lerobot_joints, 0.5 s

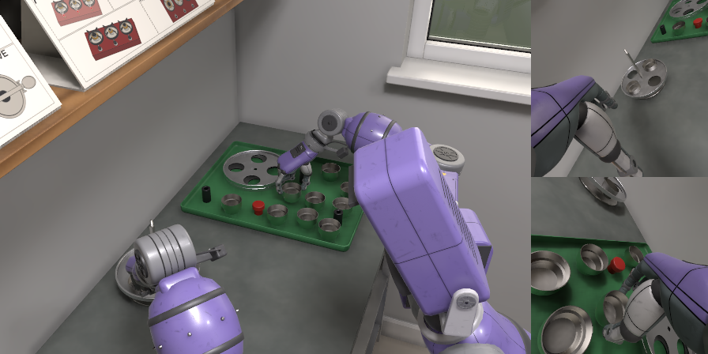R joints 126 114 -84 84 111 -67 -51, 323 -643 52, 3 -14 -99, 97 26 0, 32, tips 15 14 124, 15 78 125, 6 44 67, -10 40 59. L joints 126 5 -46 69 74 -94 -1, 580 -74 226, 1 0 -100, -50 86 0, 66, tips 15 9 124, 15 -101 125, 6 -44 74, -10 -40 66. Torso joints 305. Base. Camera 406 614 952, -1 -82 -57, -100 1 0
{"right_j1.pos": 125.6, "right_j2.pos": 113.9, "right_j3.pos": -83.7, "right_j4.pos": 84.1, "right_j5.pos": 110.7, "right_j6.pos": -66.6, "right_j7.pos": -51.1, "right_grip.pos": 34, "right_thumb_x.pos": 15.3, "right_thumb_y.pos": 13.7, "right_thumb_z.pos": 124.4, "right_index_x.pos": 14.7, "right_index_y.pos": 78.1, "right_index_z.pos": 125.5, "right_middle_x.pos": 6.3, "right_middle_y.pos": 43.8, "right_middle_z.pos": 67.1, "right_ring_x.pos": -9.9, "right_ring_y.pos": 40.2, "right_ring_z.pos": 59.1, "left_j1.pos": 125.6, "left_j2.pos": 5.2, "left_j3.pos": -46.3, "left_j4.pos": 69.4, "left_j5.pos": 73.6, "left_j6.pos": -93.7, "left_j7.pos": -1.2, "left_grip.pos": 69, "left_thumb_x.pos": 15.1, "left_thumb_y.pos": 8.8, "left_thumb_z.pos": 124.1, "left_index_x.pos": 15.4, "left_index_y.pos": -100.8, "left_index_z.pos": 125.3, "left_middle_x.pos": 6.0, "left_middle_y.pos": -43.6, "left_middle_z.pos": 74.1, "left_ring_x.pos": -10.2, "left_ring_y.pos": -40.3, "left_ring_z.pos": 66.2, "t1.pos": 304.8, "forward.pos": 0.0, "left.pos": 0.0, "turn_left.pos": 0.0}

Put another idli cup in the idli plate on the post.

{"right_j1.pos": 125.2, "right_j2.pos": 109.0, "right_j3.pos": -74.5, "right_j4.pos": 90.2, "right_j5.pos": 106.7, "right_j6.pos": -72.7, "right_j7.pos": -40.8, "right_grip.pos": 18, "right_thumb_x.pos": 15.9, "right_thumb_y.pos": 25.8, "right_thumb_z.pos": 123.2, "right_index_x.pos": 15.8, "right_index_y.pos": 66.4, "right_index_z.pos": 124.2, "right_middle_x.pos": 6.3, "right_middle_y.pos": 44.8, "right_middle_z.pos": 63.6, "right_ring_x.pos": -9.9, "right_ring_y.pos": 41.5, "right_ring_z.pos": 56.5, "left_j1.pos": 125.7, "left_j2.pos": 5.2, "left_j3.pos": -46.3, "left_j4.pos": 69.4, "left_j5.pos": 73.7, "left_j6.pos": -93.7, "left_j7.pos": -1.2, "left_grip.pos": 69, "left_thumb_x.pos": 14.9, "left_thumb_y.pos": 8.1, "left_thumb_z.pos": 123.9, "left_index_x.pos": 15.4, "left_index_y.pos": -102.4, "left_index_z.pos": 125.5, "left_middle_x.pos": 6.0, "left_middle_y.pos": -43.6, "left_middle_z.pos": 73.7, "left_ring_x.pos": -10.2, "left_ring_y.pos": -40.3, "left_ring_z.pos": 66.3, "t1.pos": 304.3, "forward.pos": 0.0, "left.pos": 0.0, "turn_left.pos": 0.0}
